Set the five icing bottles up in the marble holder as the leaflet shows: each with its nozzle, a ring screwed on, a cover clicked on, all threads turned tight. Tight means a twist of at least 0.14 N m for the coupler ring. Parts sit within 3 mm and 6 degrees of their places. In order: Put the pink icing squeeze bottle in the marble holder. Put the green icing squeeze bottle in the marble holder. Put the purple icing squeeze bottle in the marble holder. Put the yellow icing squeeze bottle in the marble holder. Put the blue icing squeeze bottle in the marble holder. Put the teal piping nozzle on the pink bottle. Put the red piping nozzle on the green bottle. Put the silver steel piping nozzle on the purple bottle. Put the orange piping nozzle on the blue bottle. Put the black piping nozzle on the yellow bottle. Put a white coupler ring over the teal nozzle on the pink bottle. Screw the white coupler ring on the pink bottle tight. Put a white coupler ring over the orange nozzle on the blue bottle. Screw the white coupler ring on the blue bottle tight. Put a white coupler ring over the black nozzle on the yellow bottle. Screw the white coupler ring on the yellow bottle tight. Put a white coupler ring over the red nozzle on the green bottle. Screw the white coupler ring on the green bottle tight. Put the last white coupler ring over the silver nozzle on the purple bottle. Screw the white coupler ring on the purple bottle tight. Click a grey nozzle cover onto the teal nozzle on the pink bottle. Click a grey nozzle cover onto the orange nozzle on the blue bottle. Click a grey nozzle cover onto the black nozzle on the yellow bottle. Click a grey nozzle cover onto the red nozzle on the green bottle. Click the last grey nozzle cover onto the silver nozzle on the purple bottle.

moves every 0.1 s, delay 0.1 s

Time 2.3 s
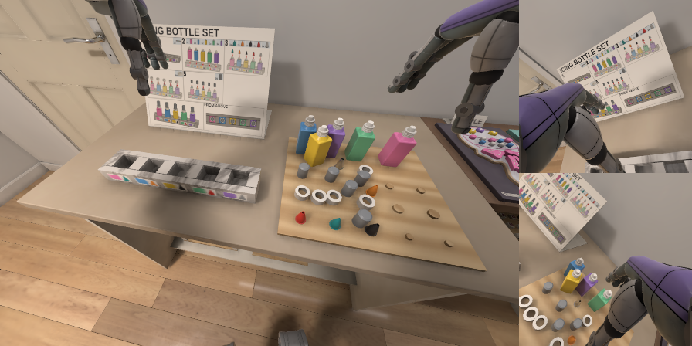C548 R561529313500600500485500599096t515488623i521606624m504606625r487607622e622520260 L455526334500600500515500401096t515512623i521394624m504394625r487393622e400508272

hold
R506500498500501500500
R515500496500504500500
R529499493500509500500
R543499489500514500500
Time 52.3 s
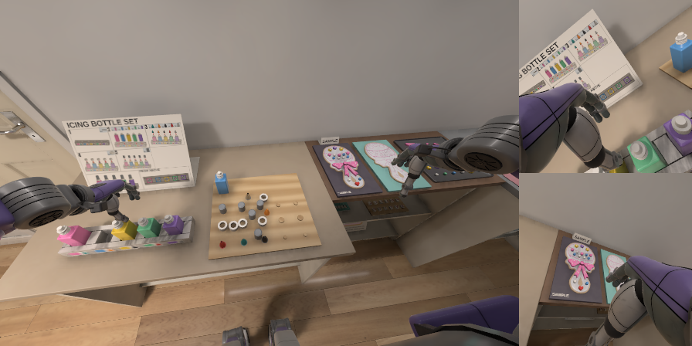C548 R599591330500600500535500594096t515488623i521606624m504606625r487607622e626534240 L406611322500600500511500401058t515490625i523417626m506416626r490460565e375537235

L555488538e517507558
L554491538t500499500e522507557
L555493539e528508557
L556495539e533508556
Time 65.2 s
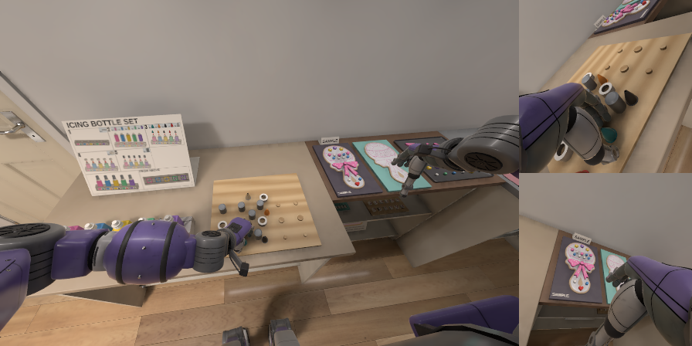C548 R599591330500600500535500594096t515488623i521606624m504606625r487607622e626534240 L487646306500600500460500408041t515481624i524425625m506426625r490460566e406572273

Lt500495500i500505500m500505500
Lm500505500
Lt500496500i500505500m500505500
Lt500496500i500505500m500505500
Li500505500m500505500
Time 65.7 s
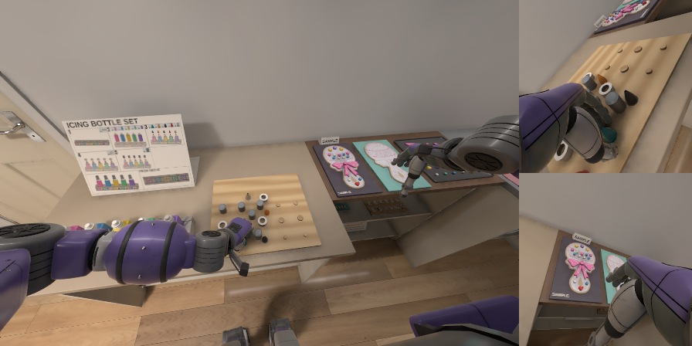C548 R599591330500600500535500594096t515488623i521606624m504606625r487607622e626534240 L487646306500600500460500408031t515477624i524430625m506431625r490460566e406572273

Lt500496500i500505500m500505500
Lt500496500i500505500m500505500
Lt500496500i500505500m500505500
Lt500496500i500505500m500505500
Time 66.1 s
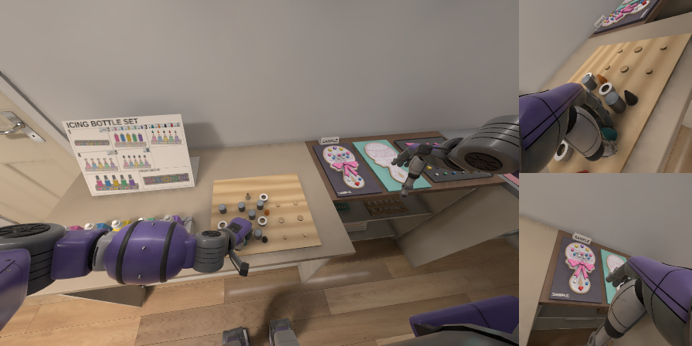C548 R599591330500600500535500594096t515488623i521606624m504606625r487607622e626534240 L487646306500600500460500408020t515472624i524436625m506437625r490460566e406572273

Lt500496500i500505500m500505500
Lt500498500i500505500m500506500
Li500501499m500501499
Lt500493498i499502499m500502498r500500498
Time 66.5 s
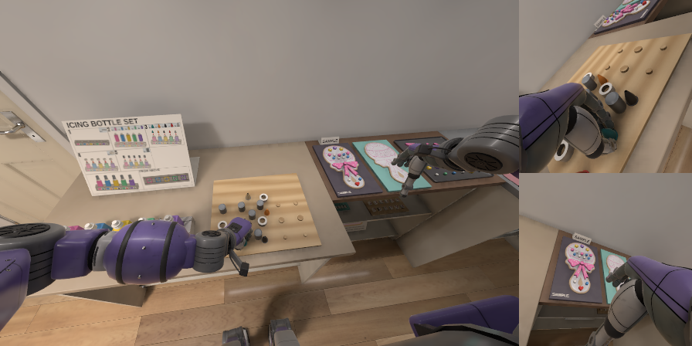C548 R599591330500600500535500594096t515488623i521606624m504606625r487607622e626534240 L487645306500600500460500408014t515470625i524441626m506442626r490460566e406572273

Lt501488496i499503498m500504497r500500497
Lt501489497
L500498500i499506498m500505498r500500497
L500490500r500500497
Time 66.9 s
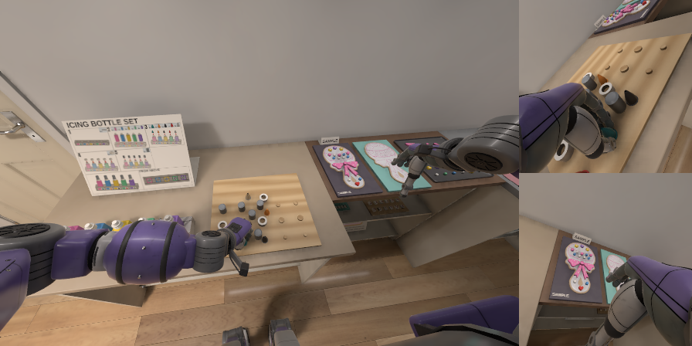C548 R599591330500600500535500594096t515488623i521606624m504606625r487607622e626534240 L487646306500600500460500408012t516468624i524440625m506442625r490460564e406572273

L498478500500499500500t500494499i499505499m500504499
L491464500500498500500m500503499r500500497
L481454500500498500500e478472499
L467454501500497500500t500492498r500499497e468464490
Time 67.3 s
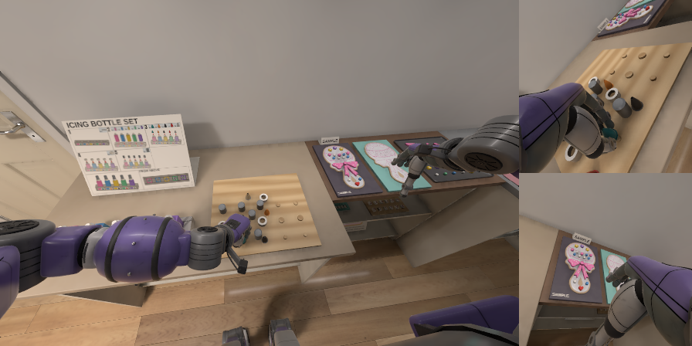C548 R599591330500600500535500594096t515488623i521606624m504606625r487607622e625534240 L485637306500600500461500408012t515469624i524441625m506443625r490459560e403568273

L454461500499497500500t501491497m500504498e461462476
L444470500499496500500t501490497i499505498r500499498e459463463
L439478500499496500500r500499498e461464453
L435484500500495500500i499506498e466466447
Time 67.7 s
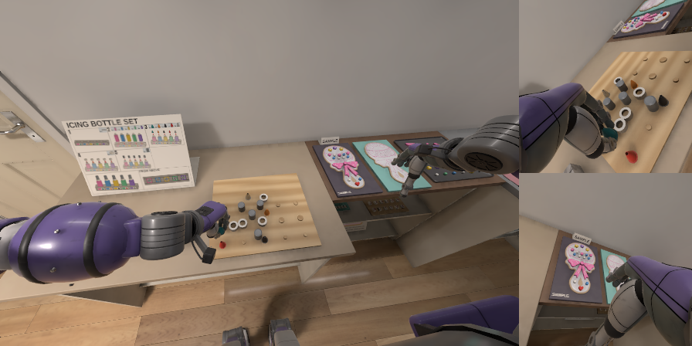C548 R599591330500600500535500594096t515488623i521606624m504606625r487607622e626534240 L468620306500600500465500406012t516468624i524441626m506443625r490458557e388553264

L436488500500495500500r500499499
L434491500500495500500t500492498i499505499
L435491501500495500500t500491497
L433492500500495500500t500490497i499506498
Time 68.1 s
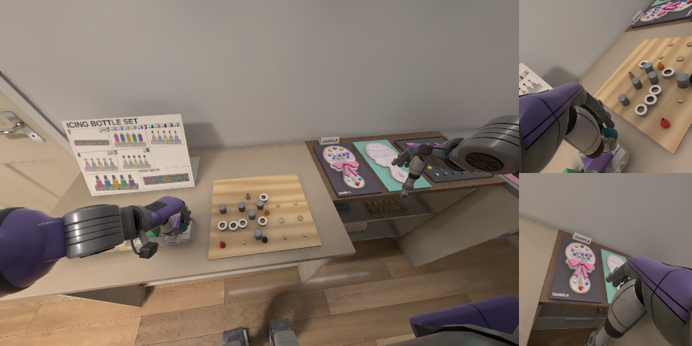C548 R599591330500600500535500594096t515488623i521606624m504606625r487607622e626534240 L442615306500600500472500404012t516468624i524441626m506443625r490457556e376541242

L435493500500495501500
L434492501500495501500
L434492501499495500500
L434492500499495500500
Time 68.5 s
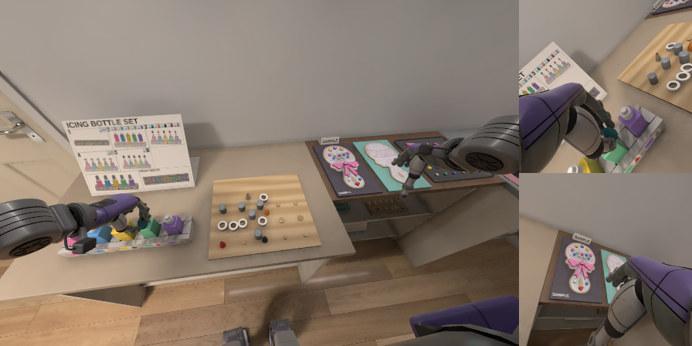C548 R599591330500600500535500594096t515488623i521606624m504606625r487607622e626534240 L414611307500600500479500402011t515468624i524441625m506443625r490457556e374533223

L435492500500495500500
L434493500500495501500
L434494500500496501500
L435497500500496500500
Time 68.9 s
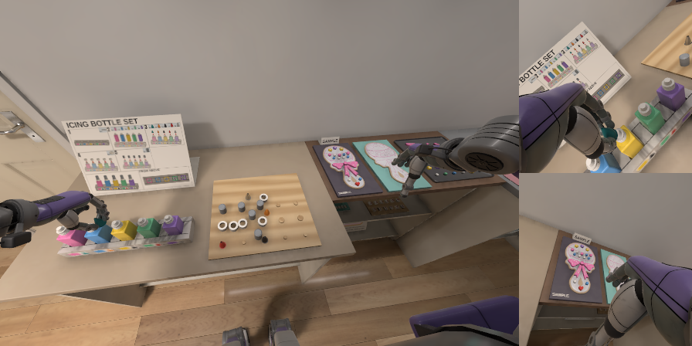C548 R599591330500600500535500594096t515488623i521606624m504606625r487607622e626534240 L387608307500600500486500401011t515468624i524441625m506443625r490457556e374531216

L436501500500496500500
L443508500500497501500
L453514500500498501500
L472516500
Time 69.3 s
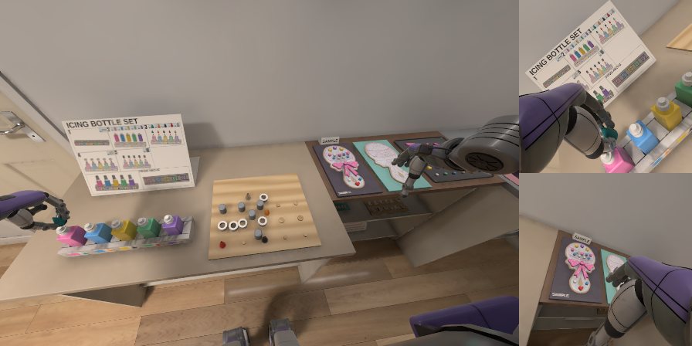C548 R599591330500600500535500594096t515488623i521606624m504606625r487607622e626534240 L361608307500600500491500400011t515468624i524441625m506443625r490457556e374531218

L487514500500499501500
L497508499
L499503499t501494499i499504499m500503499
Lr500500501
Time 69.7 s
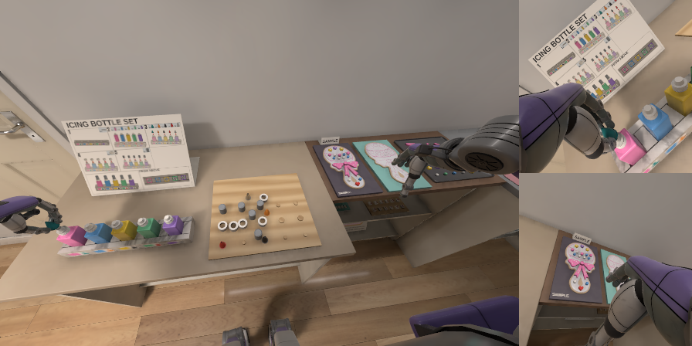C548 R599591330500600500535500594096t515488623i521606624m504606625r487607622e626534240 L353614307500600500493500400011t515468624i524441625m506443625r490457556e374533222

hold
Lt501493498
L500502501
L500504502500500499500
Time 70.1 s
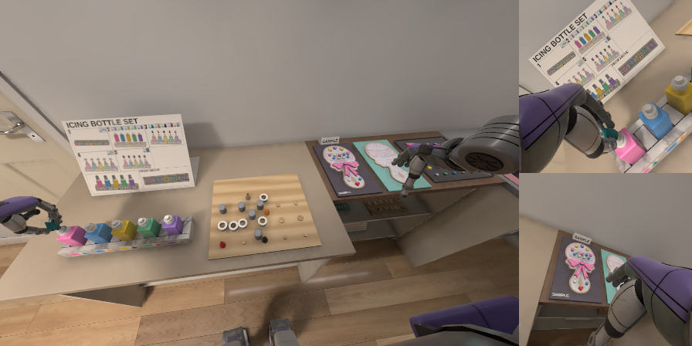C548 R599591330500600500535500594096t515488623i521606624m504606625r487607622e626534240 L353614307500600500493500400012t516469624i524441626m506443625r490457557e374533222

L500508501
L500510500
L500511500
L500509500
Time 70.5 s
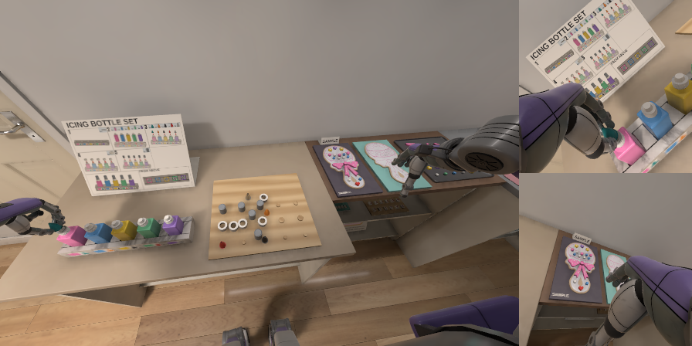C548 R599591330500600500535500594096t515488623i521606624m504606625r487607622e626534240 L353617307501600500493500400012t516469624i524441626m506443625r490457557e374534224

L500506500
hold
hold
L500500500t500494499i499504499m500502500
Lt500498500i500501500m500501500
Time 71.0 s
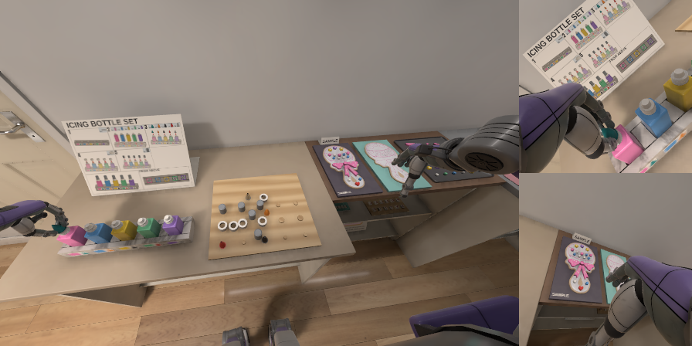C548 R599591330500600500535500594096t515488623i521606624m504606625r487607622e625534240 L353619307500600500493500400012t516469624i524441626m506443625r490457557e374535225

Lt500501500i500499500m500499500
L500500500t500501500i500498500m500498500
Lt500502500i500498500m500497500
L501498500t500502500i500497500m500497500
L501490500t500505500i500493500m500493500r500501501
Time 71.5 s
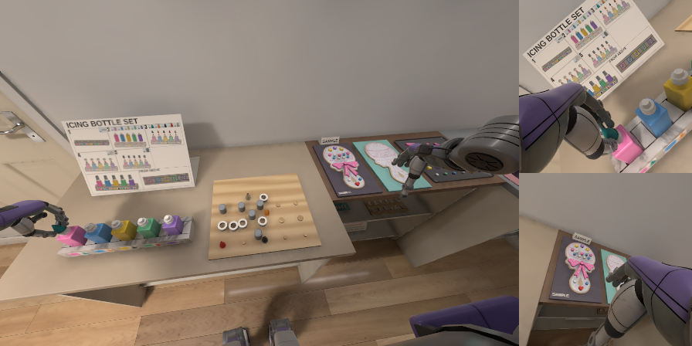C548 R599591330500600500535500594096t515488623i521606624m504606625r487607622e626534240 L353619307500600500493500400016t516471625i524439626m506441625r490457557e374535225

L504481500t500506500i500491500m500490500r500501505
L517473500501501500500t499504500r500501505
L535471499r500501506
L551479499500502500500r500501505
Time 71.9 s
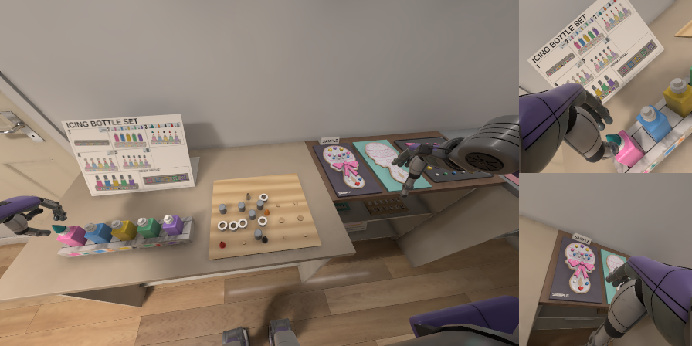C548 R599591330500600500535500594096t515488623i521606624m504606625r487607622e626534240 L356612307500600500492500400030t516476625i524431626m507432626r490458561e374532221

L560490499
L563499499500502499500
L563503499500502499500
L565507498500502499500
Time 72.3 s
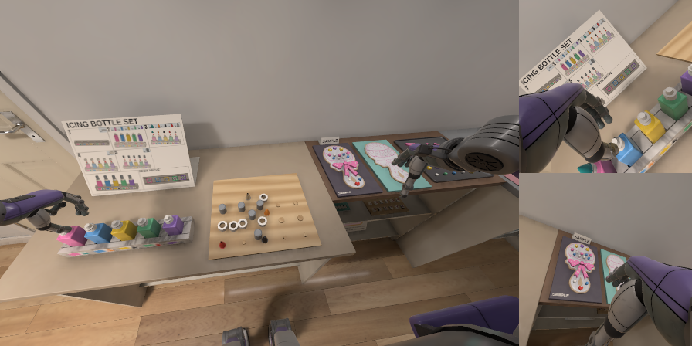C548 R599591330500600500535500594096t515488623i521606624m504606625r487607622e625534240 L379607307500600500490500401032t515477625i524430626m507430626r490459565e375530215

L564509498500502500500
L563509499500502500500
L564509499500503499500
L563509499
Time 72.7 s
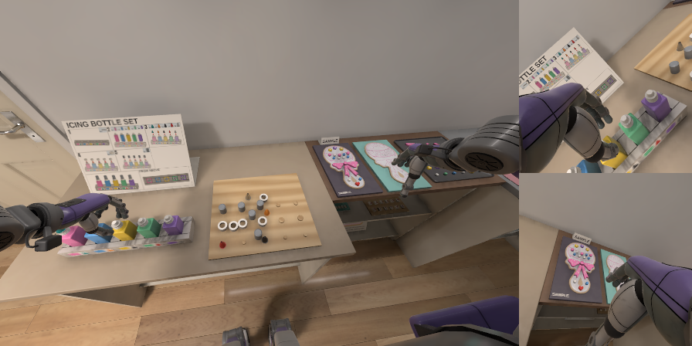C548 R599591330500600500535500594096t515488623i521606624m504606625r487607622e626534240 L405610306500600500487500401032t515477625i524430626m507430626r490459566e374532219

L564510499499502500500e500517537
L564509499500502500500e504520544
L562509500500503500500
L563514498
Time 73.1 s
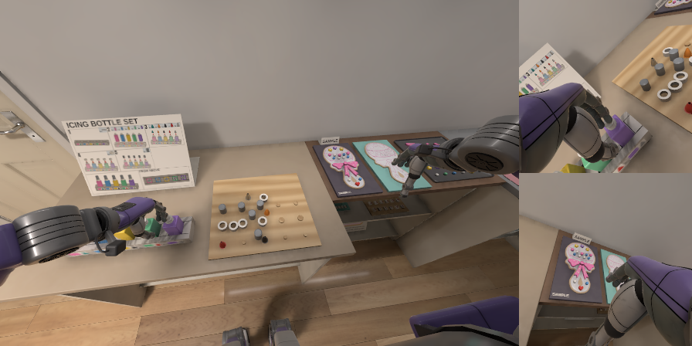C548 R599591330500600500535500594096t515488623i521606624m504606625r487607622e626534240 L432614305500600500483500401032t515477625i524430626m507430626r490459566e375539234

L561517498500502500500
L559523498500502500500
L553527499500502500500e531537542
L539531499e527531529
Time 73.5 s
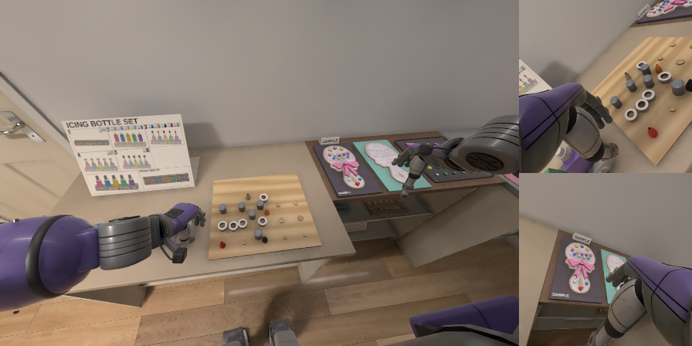C548 R599591330500600500535500594096t515488623i521606624m504606625r487607622e626534240 L457621304500600500480500402032t515477625i524430626m507430626r490459566e383553254

L525531499e521525516
L511524499500501500500e511516505
L504513500e504507501
L501506500
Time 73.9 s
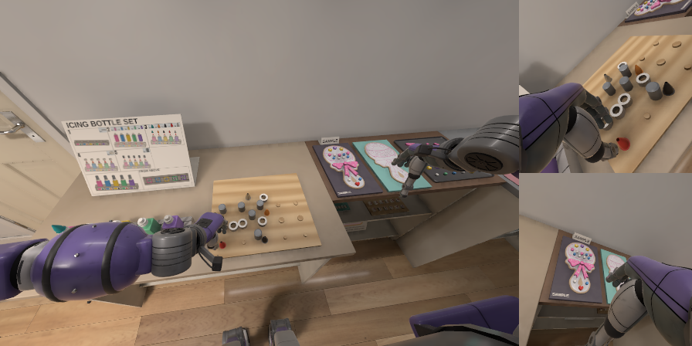C548 R599591330500600500535500594096t515488623i521606624m504606625r487607622e625534240 L469633304500600500479500402032t515477625i524430626m507430626r490459566e392564262

L500502500
hold
hold
L500507500
L500516500
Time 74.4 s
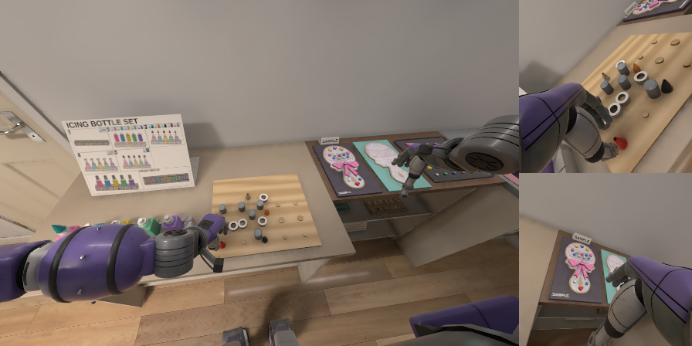C548 R599591330500600500535500594096t515488623i521606624m504606625r487607622e626534240 L469634304500600500479500402032t515477625i524430626m507430626r490459566e393565262

L500522499
L499523500
L500519500
L500513500
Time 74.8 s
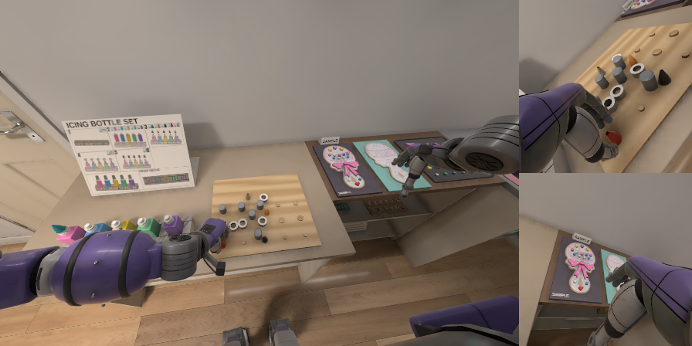C548 R599591330500600500535500594096t515488623i521606624m504606625r487607622e626534240 L469642304500600500479500402032t515477625i524430626m507430626r490459566e394568261

L500507500
hold
hold
hold
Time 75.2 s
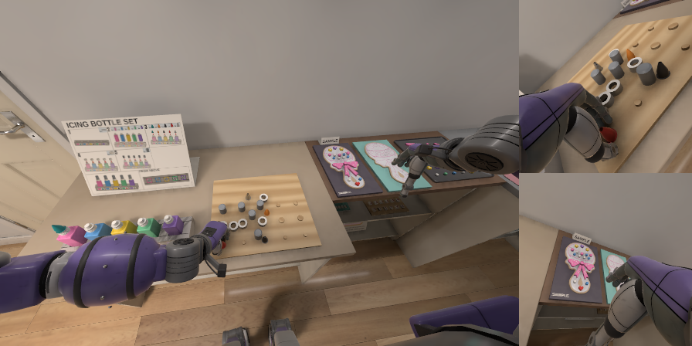C548 R599591330500600500535500594096t515488623i521606624m504606625r487607622e626534240 L469646304500600500479500402032t515477625i524430626m507430626r490459566e395570261

Lt500494500i500507500m500506500
hold
Lt500494500i500507500m500506500
Lt500495500i499508500m500506500
Lt500496500i500507500m500506500
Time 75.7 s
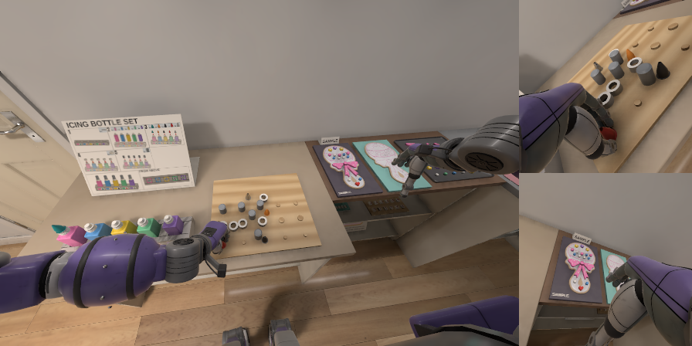C548 R599591330500600500535500594096t515488623i521606624m504606625r487607622e626534240 L469646304500600500479500402019t515471625i524437626m506436626r490459566e395570261

Lt500495500i500508499m500506500
Lt500500499i500503499m500506500
Lt500495499i499504499m500502499
Lt501490497i499505498m499503497r500500498
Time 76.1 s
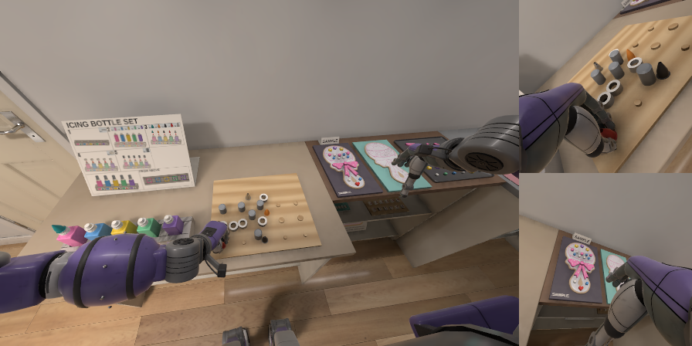C548 R599591330500600500535500594096t515488623i521606624m504606625r487607622e626534240 L469645304500600500479500402013t515470625i524443626m507442627r490459566e395570261

Lt501486496m499503497r500500497
L500495500i499505498m500504498
L500486500i498506498m500505498r500500497e496492503
L495473501t501490497m500506498r500500497e491484502
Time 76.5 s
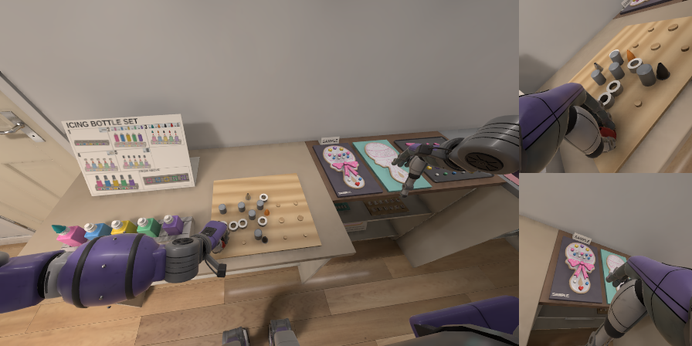C548 R599591330500600500535500594096t515488623i521606624m504606625r487607622e626534240 L469644304500600500479500402010t515467624i525443626m506440625r490459563e395570261

L487461502500499500500i498507498e484476498
L476455504r500500497e477468489
L464456505500499500500e472462480
L454461507500499500500e471458470
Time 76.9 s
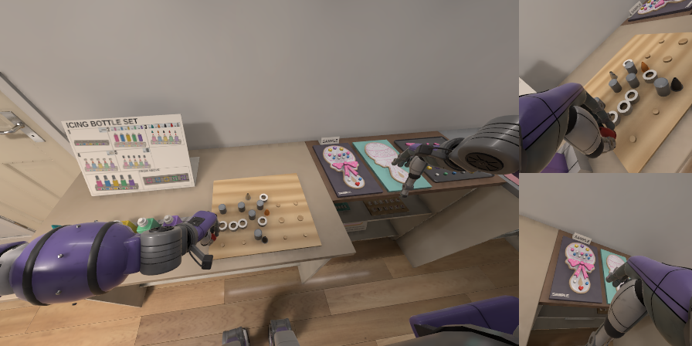C548 R599591330500600500535500594096t515488623i521606624m504606625r487607622e625534240 L462628305500600500480500402010t515467624i524443626m506441625r490459559e389561260

L448469508r500499498e474460463
L444472510500498500500e478463459
L443477509t501491498i499506498r500499498
L441480509500498500500t502490498r500499499
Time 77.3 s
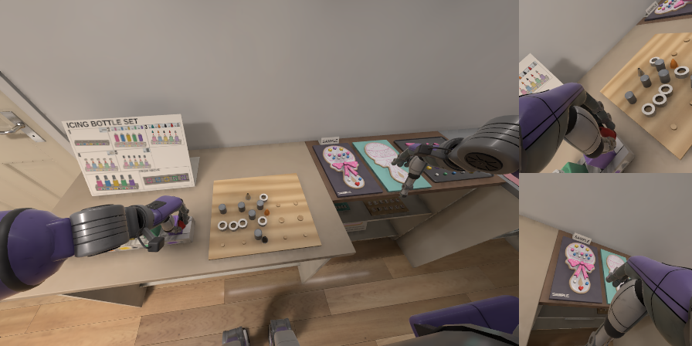C548 R599591330500600500535500594096t515488623i521606624m504606625r487607622e626534240 L441615308500600500482500402010t515468624i524443626m506441625r490458557e378544245

L440483510r500499499
L444491509500499500500t501489497r500499499
L451501508500499500500
L465509505
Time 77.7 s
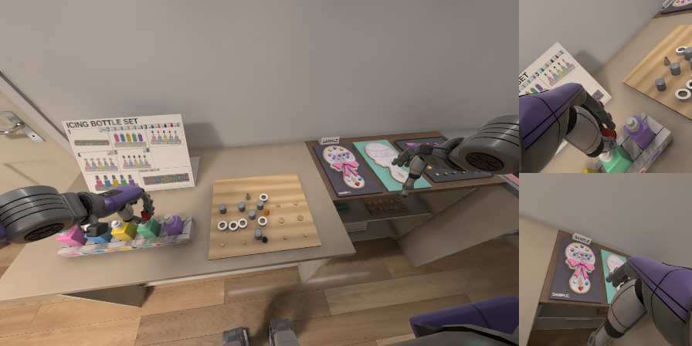C548 R599591330500600500535500594096t515488623i521606624m504606625r487607622e626534240 L417610312501600500483500401010t515468625i525444626m506441625r490457556e374536230

L482512502
L495510500
L499505500
hold
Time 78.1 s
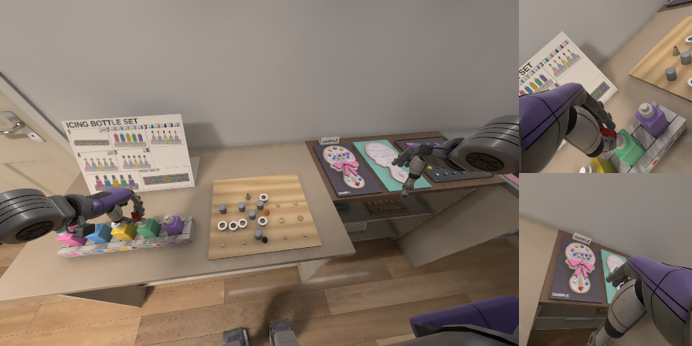C548 R599591330500600500535500594096t515488623i521606624m504606625r487607622e626534240 L410614313501600500483500401010t515468624i525444626m506441625r490457555e374535228

hold
hold
L501502501
L502505501
L501508501
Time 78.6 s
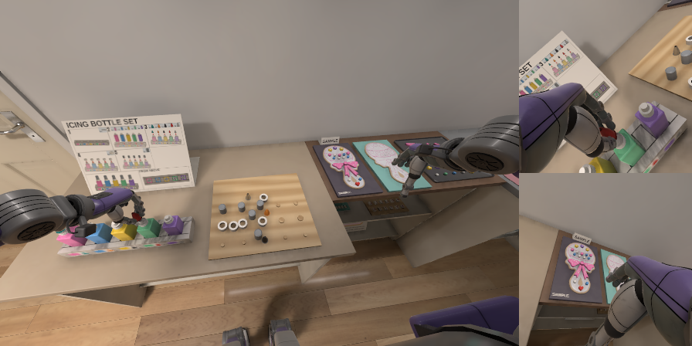C548 R599591330500600500535500594096t515488623i521606624m504606625r487607622e626534240 L410614314500600500483500401010t515468624i525444626m506441625r490457555e374535229

L500510500
L500510500
L501509500
L500506500
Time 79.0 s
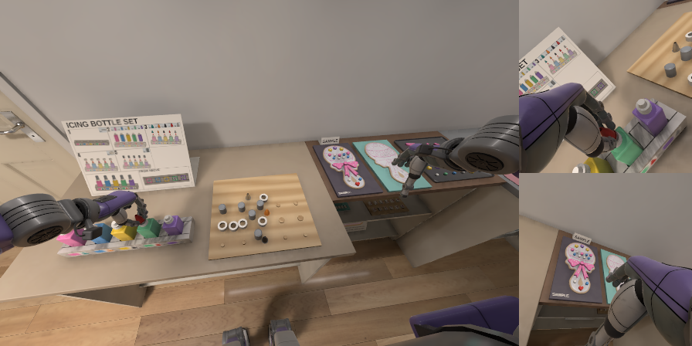C548 R599591330500600500535500594096t515488623i521606624m504606625r487607622e626534240 L410618314500600500484500401010t515468624i525444626m506441625r490457555e374537230

hold
hold
L500500500t500494499i499503499m500502499
Lt500499500i500501500m500500501
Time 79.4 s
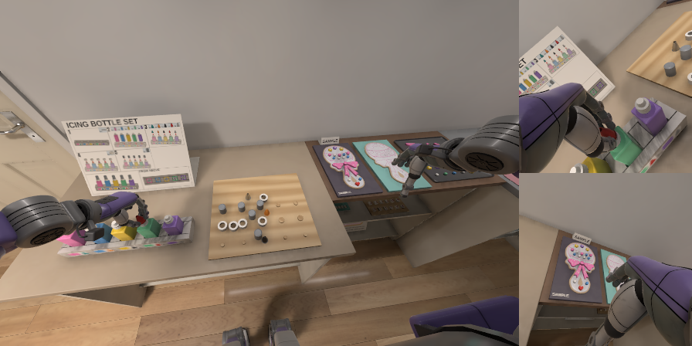C548 R599591330500600500535500594096t515488623i521606624m504606625r487607622e625534240 L410619314500600501483501401010t515468625i525444626m506441625r490457555e374537231

Lt500501500i500499500m500499500
Lt500501500i500498500m500498500
Lt500502500i500497500m500497500
L500498500t500503500i500497500m500497500
L500490500t500508500i499489500m500491500r500501504
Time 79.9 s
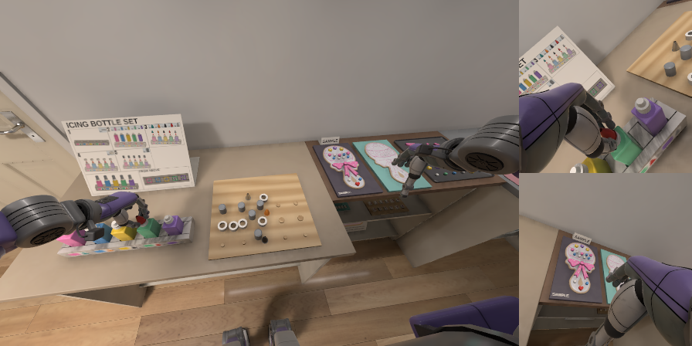C548 R599591330500600500535500594096t515488623i521606624m504606625r487607622e626534240 L411619314500600500484500401015t515470625i525441626m506439625r490457555e374537231

L503481502500499500500i499489500r500501505
L515475508500498500500t500503500r500501505
L531474514499498500500i500497499r500501506
L545481522500497500500r500501505e505505538
